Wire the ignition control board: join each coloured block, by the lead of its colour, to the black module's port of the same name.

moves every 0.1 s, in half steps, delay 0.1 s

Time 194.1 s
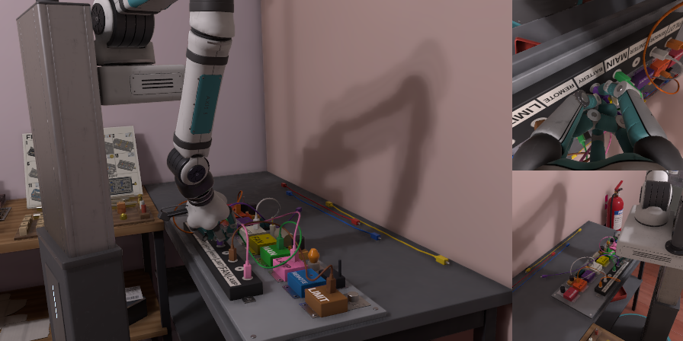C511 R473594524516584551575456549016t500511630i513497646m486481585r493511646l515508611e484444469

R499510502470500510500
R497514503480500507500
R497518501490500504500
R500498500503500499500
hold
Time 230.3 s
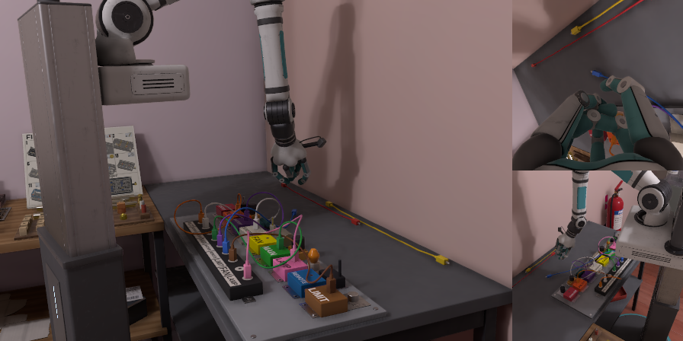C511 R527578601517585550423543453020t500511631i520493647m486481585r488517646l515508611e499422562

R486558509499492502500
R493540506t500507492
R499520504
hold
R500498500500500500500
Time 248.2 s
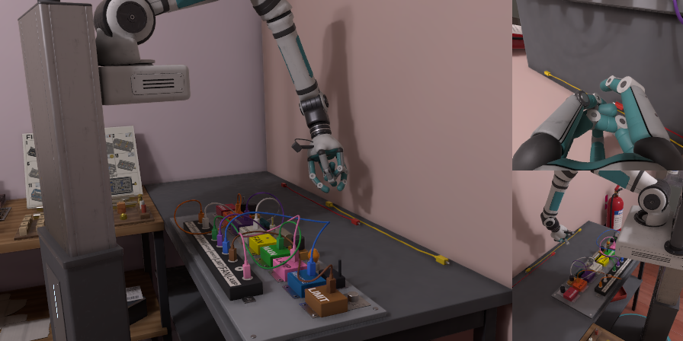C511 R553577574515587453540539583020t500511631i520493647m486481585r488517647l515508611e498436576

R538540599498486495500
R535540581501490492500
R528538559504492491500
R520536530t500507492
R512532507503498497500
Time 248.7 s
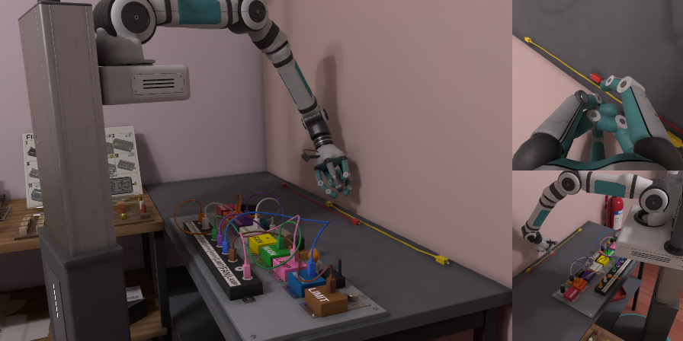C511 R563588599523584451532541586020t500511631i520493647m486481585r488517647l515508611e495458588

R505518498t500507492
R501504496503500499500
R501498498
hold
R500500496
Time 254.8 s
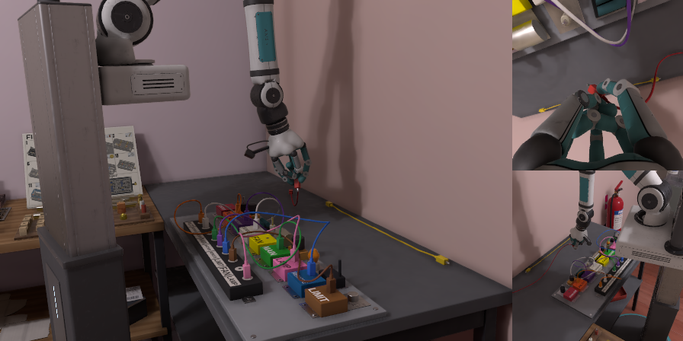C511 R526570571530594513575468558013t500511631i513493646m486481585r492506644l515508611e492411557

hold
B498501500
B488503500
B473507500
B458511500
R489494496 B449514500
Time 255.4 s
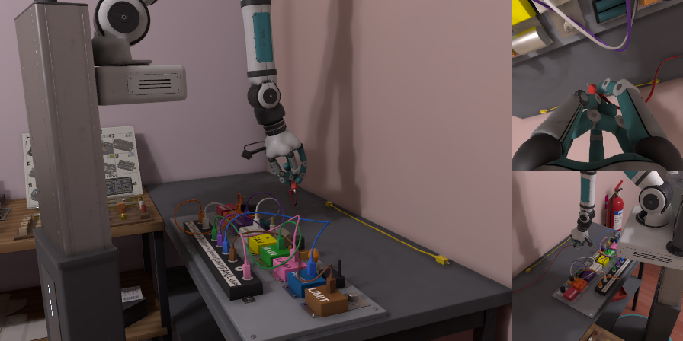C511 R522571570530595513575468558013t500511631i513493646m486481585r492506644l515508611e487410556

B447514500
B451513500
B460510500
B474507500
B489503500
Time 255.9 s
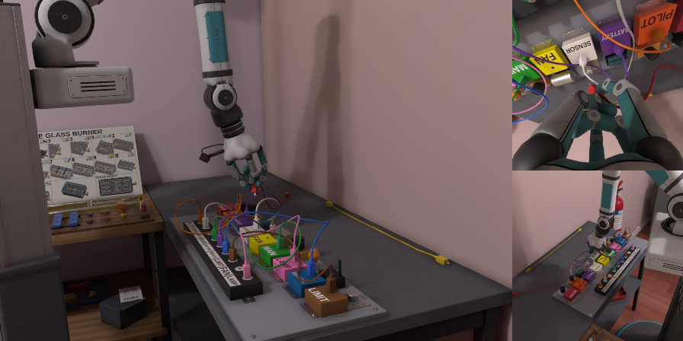C511 R495570561531594513575468558013t500511630i513493646m486481585r492506644l515508611e462411547

hold
hold
hold
hold
hold
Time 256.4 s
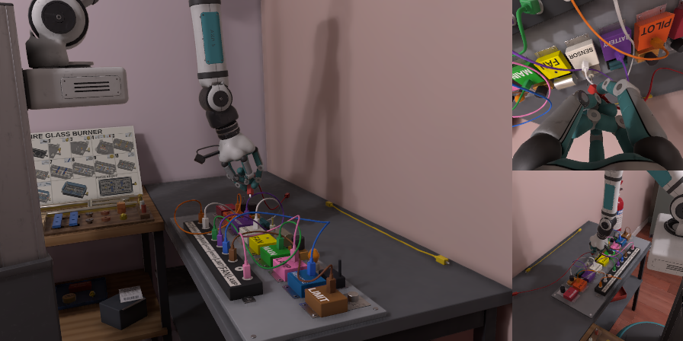C511 R494571560530594513575468558013t500511631i513493646m486481585r492506644l515508611e459411547

hold
hold
hold
R512492503501500496500
R524486505503498493500
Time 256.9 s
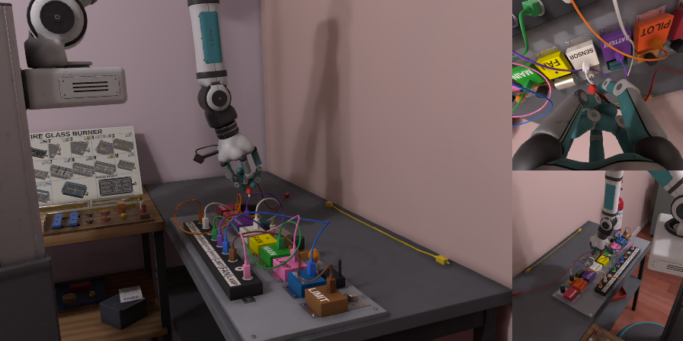C511 R493570560530594513575468558013t500511631i513493646m486481585r492506644l515508611e459411547

R519478501506492490500
R499476493512486487500
R450484474520482488500
R409496457529482497500
R392512452539490505500
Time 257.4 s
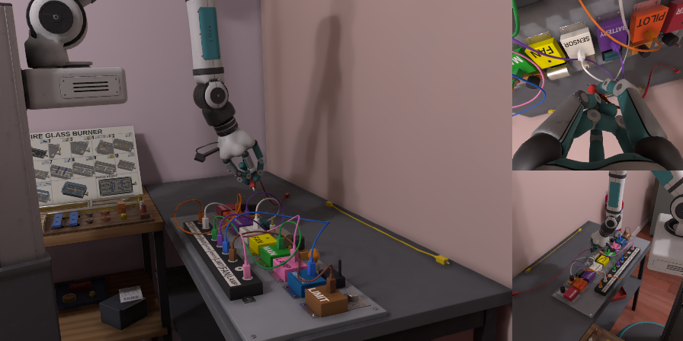C511 R493566559537590524566456561013t500511631i513493646m486481585r492506644l515508611e459408541

R397526457546500510500
R413540465549510511500
R431554473549516511500
R447564481545516512500
R462568487535514510500
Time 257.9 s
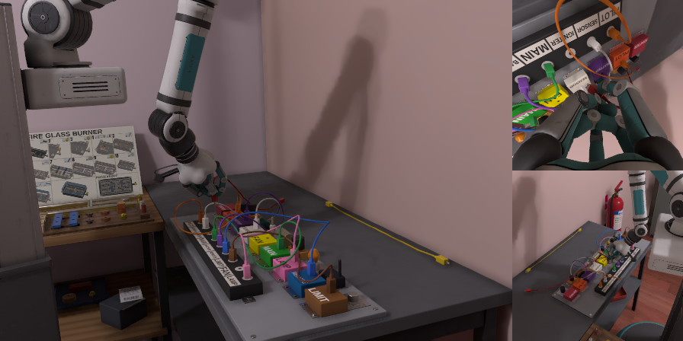C511 R468574550533575557571440538013t500511631i513493646m486481585r492506644l515508611e473428510

R477562493524510505500
R488550497
R496532499502502501500
hold
R500502500
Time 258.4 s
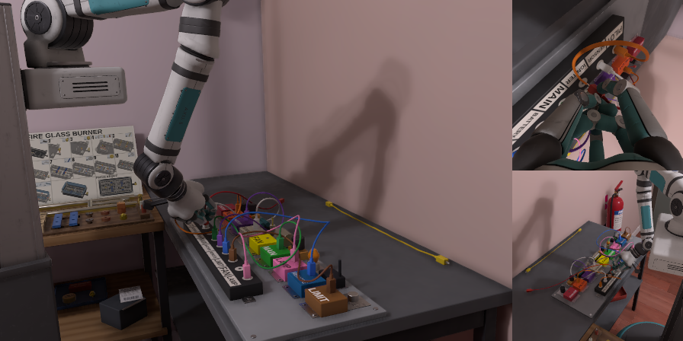C511 R463588549534565568576438521013t500511631i513493646m486481585r492506644l515508611e476453494

hold
hold
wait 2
R497498501
hold
hold
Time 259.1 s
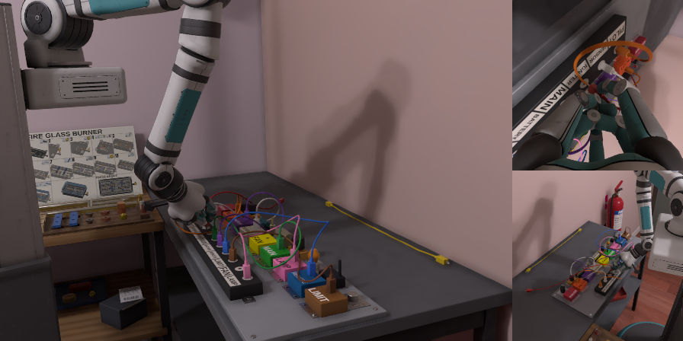C511 R463589549534565567576439521013t500511631i513493646m486481585r492506644l515508611e476453495

hold
R505502493496500500500
R512506487489500500500
R511510489
R503512497
R497508501
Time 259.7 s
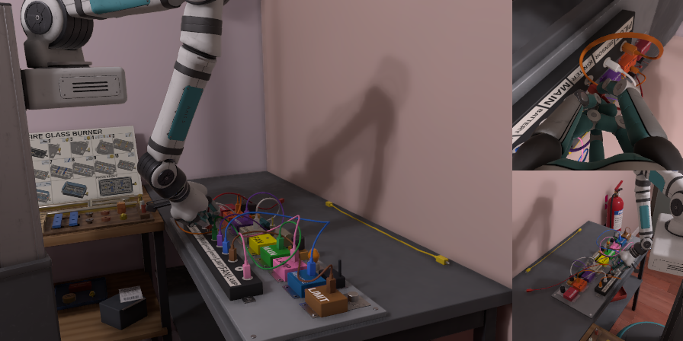C511 R465590547534568564576440524013t500511631i513493646m486481585r492506644l515508611e476451496

R493502506
R490500515
R486500525
R481498531
R481498531
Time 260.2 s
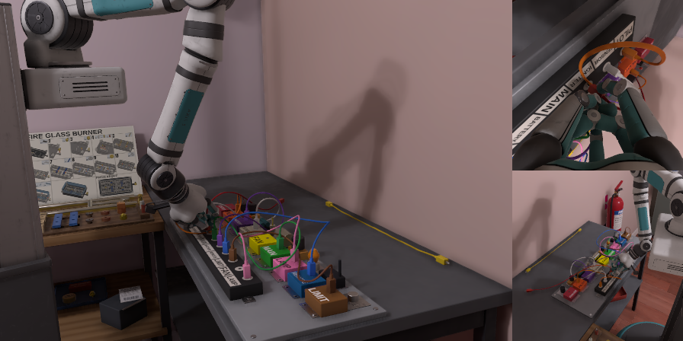C511 R464591550534569564576440524013t500511631i513493646m486481585r492506644l515508611e478454500

R484498530
R485498526
R491490512
R500484494
R514480471
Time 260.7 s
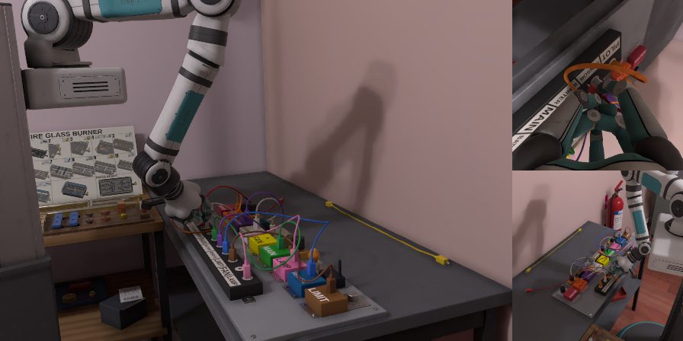C511 R460590557534569564576440524013t500511631i513493646m486481585r492505644l515508611e480455511

R521480459
R519486462
R515494478
hold
R503500499
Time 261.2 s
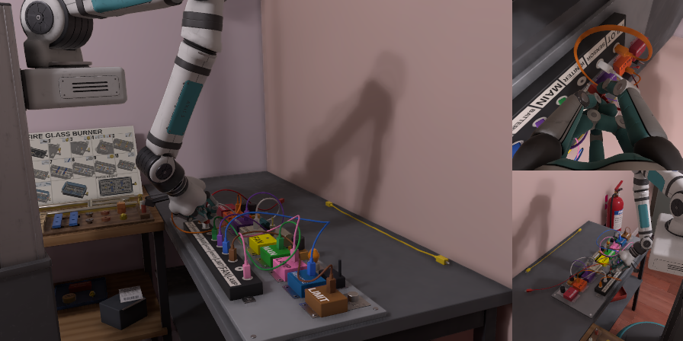C511 R464587549534568564576440524013t500511630i513493646m486481585r492505644l515508611e477449500

hold
hold
hold
R498502499
R496508499
R496510499497500501500
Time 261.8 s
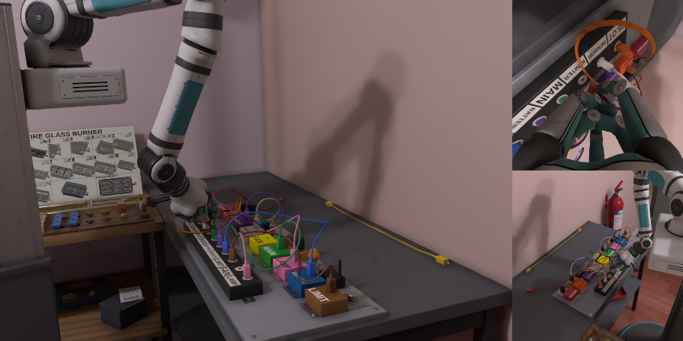C511 R465587549534569564576440524013t500511631i513493646m486481585r492505644l515508611e477449499

R496510499
R496510499
R498508499
R502506501
R506506502
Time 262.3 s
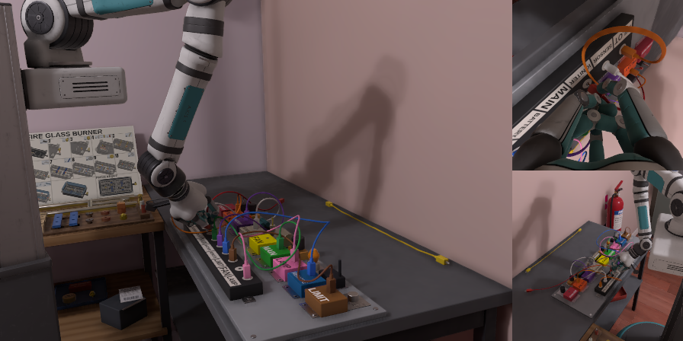C511 R464590549534569564577440524013t500511631i513493646m486481585r492505644l515508611e477452499

R507504503
R504504501
R498506499
R496506500494500504500
R497506501481500510500
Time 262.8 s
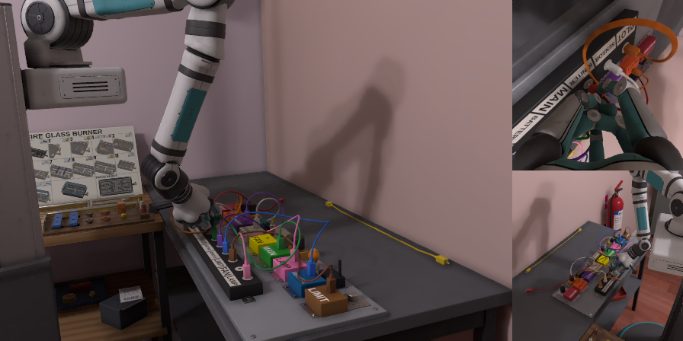C511 R466592549534569564577440524013t500511631i513494646m486481585r492506644l515508611e478453501

R499508502473500515500
R499510502469500518500
R499510502469500518500
R497510501468500515500
R497510501468500515500
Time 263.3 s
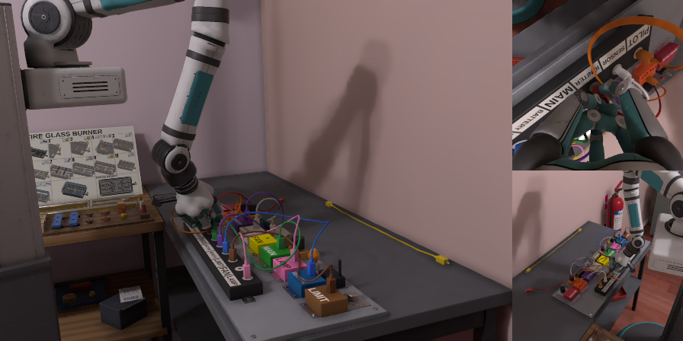C511 R465594549524585547583457536013t500511630i516497646m486481585r492505643l515508610e479443518

R499512502467500517500
R499514502475500514500
R500498500503500497500
hold
R499502497
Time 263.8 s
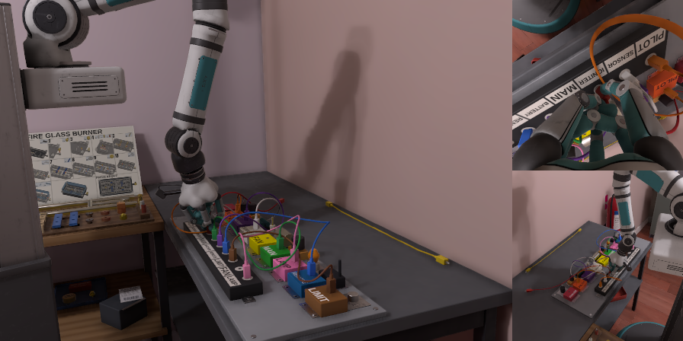C511 R465594549517594531586471542013t500512630i516497647m486481584r493505643l515508610e476436531

hold
hold
hold
R498502495
R496504494
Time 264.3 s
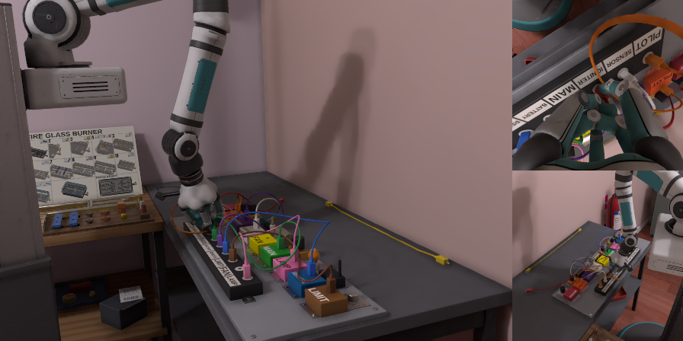C511 R465595549518593533585469542013t500512630i516497647m486481584r493505643l515508610e477437530

R496504499
R499504502
R500500500
R499498497
R497498497
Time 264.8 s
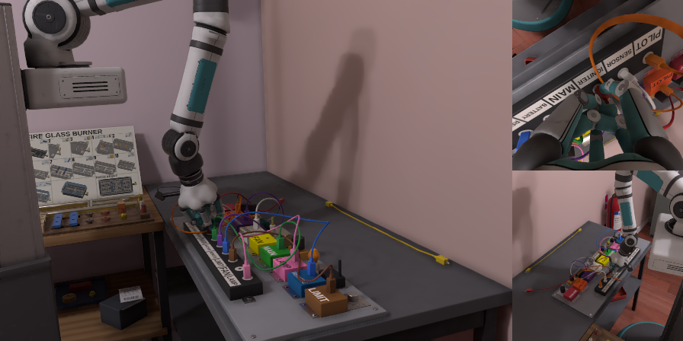C511 R465595549518593533585468542013t500511630i516496647m486481584r493504643l515508610e477437530

hold
hold
Rt500507492i503499500r494509500
Ri505498500
Rt500506493i506498500r494509500
Rr493510500
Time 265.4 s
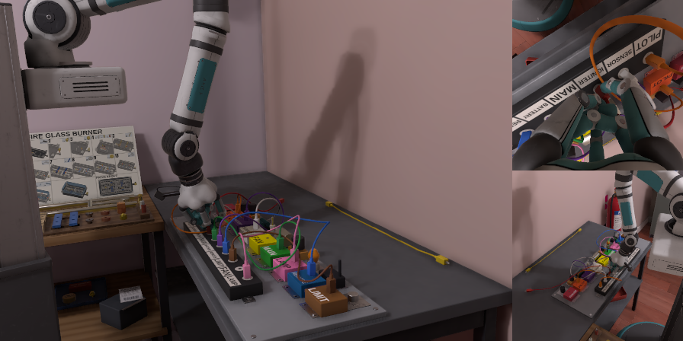C511 R465594548518593533585469542017t500511630i519496647m486481584r488511643l515508610e477437530

Ri500499500r497505502
Ri498499500r501503503
Rr503500503
Rr503499502
Rr502499501
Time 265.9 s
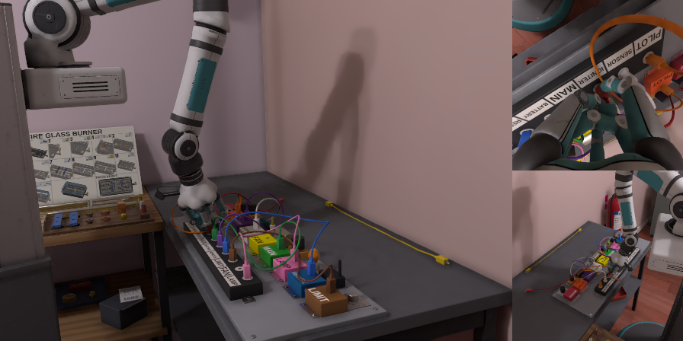C511 R465594548518593533585469542021t500511631i520494647m486481584r486517646l515508610e477437530

hold
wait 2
R496486494502502501500t500507492
R494468489500504500500
R495448485499504497500
R501432487499500493500t500507492
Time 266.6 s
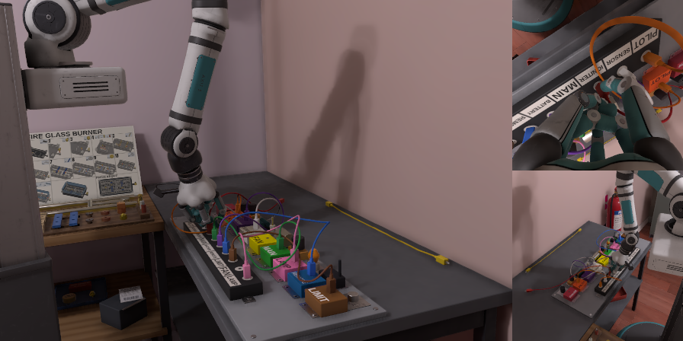C511 R465591547518593533586469540020t500511630i520494647m486481585r488516646l515508611e476434528

R517418496493488484500
R535414510488472476500t500507492
R540430529485458473500
R534452544484452474500t500507492
R529468557483448478500
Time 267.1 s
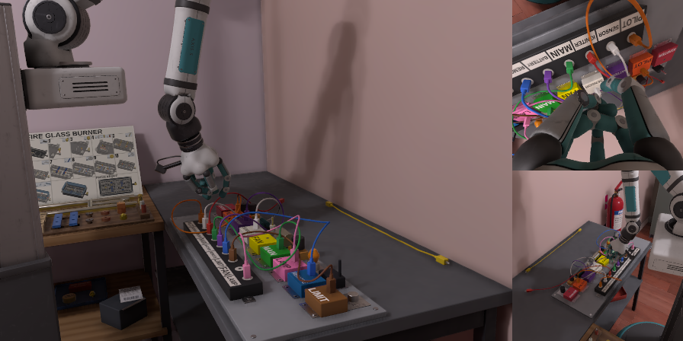C511 R471572549528591530571460557020t500511631i520494647m486481585r488516646l515508611e465413531

R526478564483448478500
R520486568483448478500
R517490569483448478500
R518492574482446480500
R515494575482446480500t500507492
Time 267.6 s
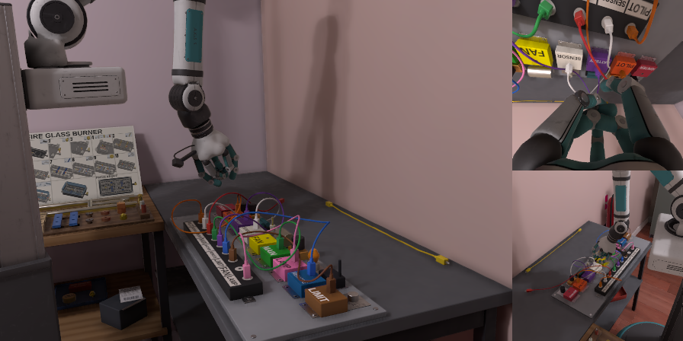C511 R478566566532590530527461588020t500511631i520494647m486481585r488516646l515508611e457408547

R514496577483448478500
R514498579483448478500
R514498583483448478500
R513500587483448478500
R509502592485448479500t500507492
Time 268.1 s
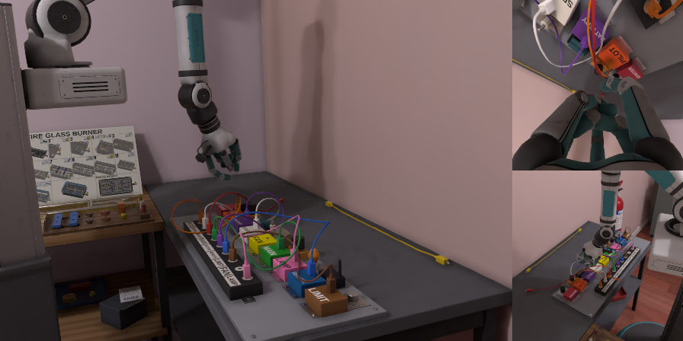C511 R482566588534589531475477594020t500511631i520494647m486481585r488516646l515508611e450409561

R500506592486450481500
R481512570490462487500t500507492
R463518539493474495500
R460518510495486502500
R467512496497494503500
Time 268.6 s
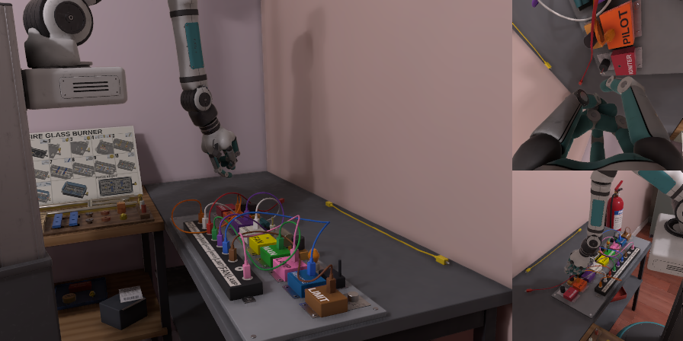C511 R479569609534588534438494579020t500510632i520494647m486481585r488516646l515508611e444413574

R480506492
R494500493499498502500
R500498496t500507492
hold
hold
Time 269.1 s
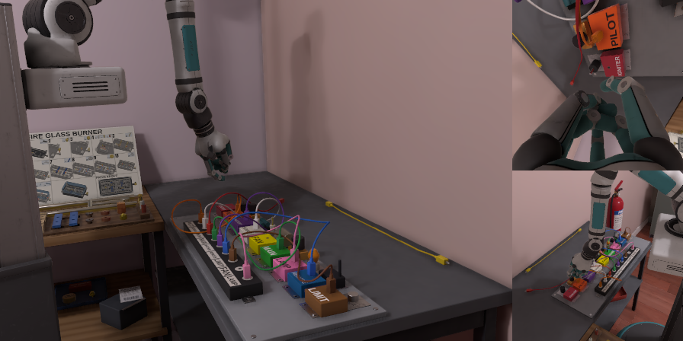C511 R475570608531589533436494577020t500511631i520494647m486481585r488516646l515508611e444414575

hold
hold
R500498496t500507492
hold
R501498496t500507492
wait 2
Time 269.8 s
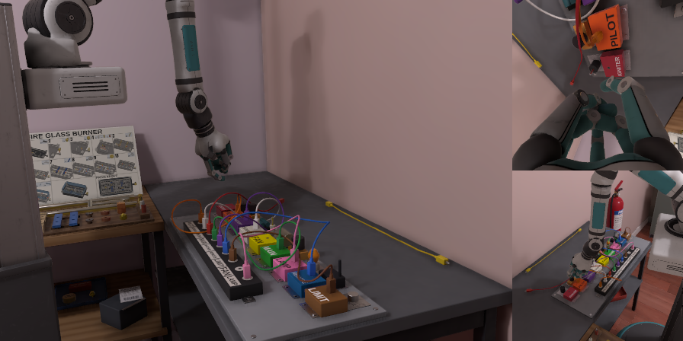C511 R475570608531589533436494576020t500511631i520494647m486481585r488516646l515508611e444414575

B503497500
B511489500
B523478500
Rt500507492 B532468500
B537463500
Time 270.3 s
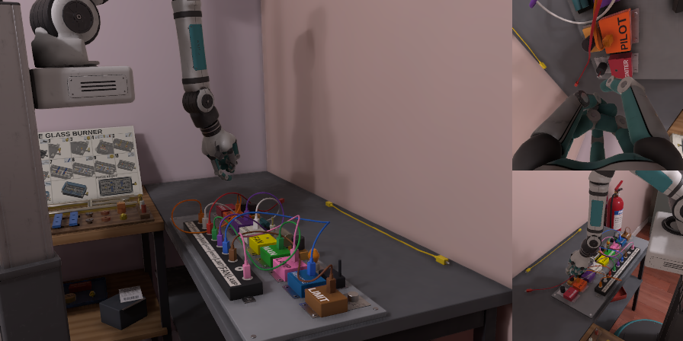C511 R482570606531589533436494577020t500511631i520494647m486481585r488516646l515508611e450414574

B536464500
B530470500
B520480500
Rt500507492 B509492500
hold
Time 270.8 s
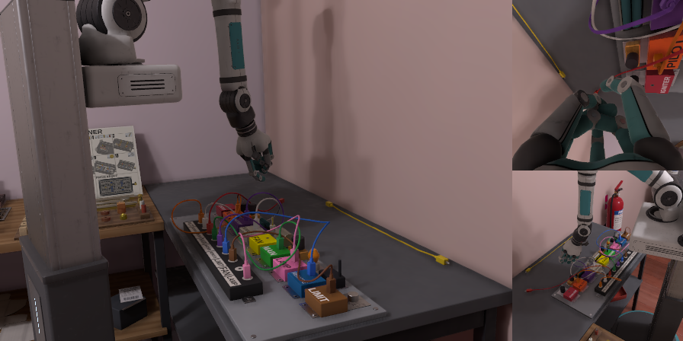C511 R506571601531589533436493576020t500511631i520494647m486481585r488516646l515508611e473414569

Rt500507492
hold
hold
hold
hold
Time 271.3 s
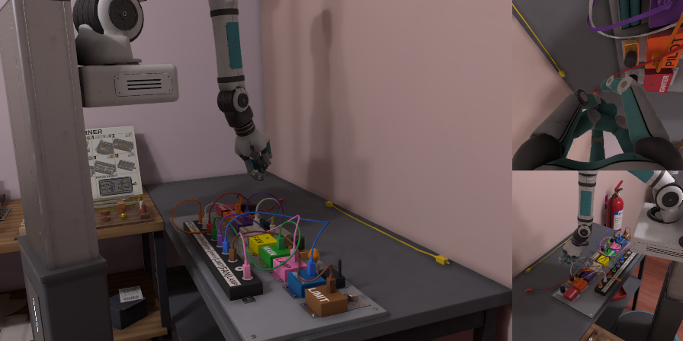C511 R504571602531589533436494577020t500511631i520494647m486481585r488516646l515508611e473414569

hold
Rt500507492
hold
R501496498
R501486503501498498500
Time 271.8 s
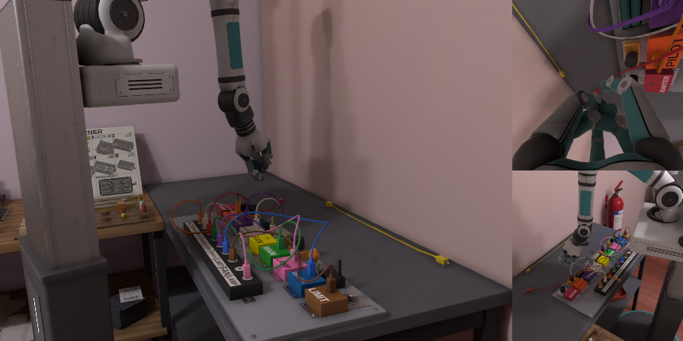C511 R505570602531589533436494577020t500511631i520494647m486481585r488516646l515508611e474414569

R501474509501494496500
R503474529499482491500t500507492
R507482552497470486500
R509492568493456480500t500507492
R510496573488448476500
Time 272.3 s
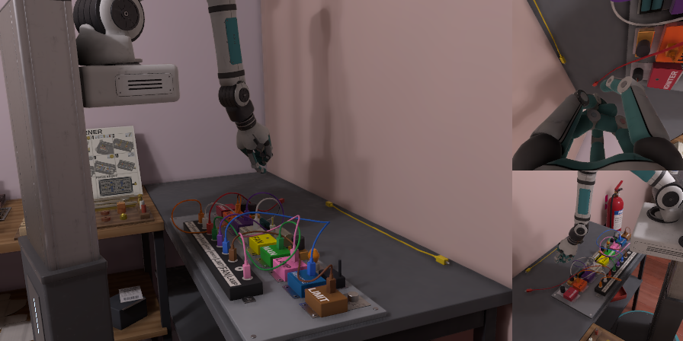C511 R506566611532587537424501565020t500511631i520494647m486481585r488516646l515508611e471412569

R509500575486446475500
R509502575486446475500
R509512575486446475500
R510524571486446475500
R507546557482446475500t500507492
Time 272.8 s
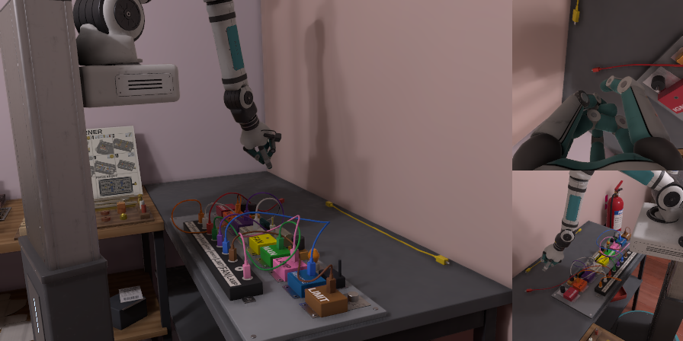C511 R508568632532585542405527519020t500511631i520494647m486481585r488516646l515508611e468418577

R507564542481448477500
R506572528483458483500
R506570517487472488500
R506554511493486495500
R505538509t500507492
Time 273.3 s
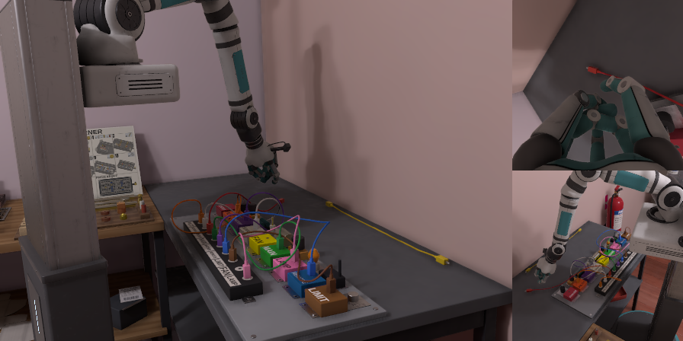C511 R510586642530586541411541478020t500511631i520494647m486481585r488516646l515508611e470435585

R503518503
R501504498t500507492
R501496498503500499500
hold
hold
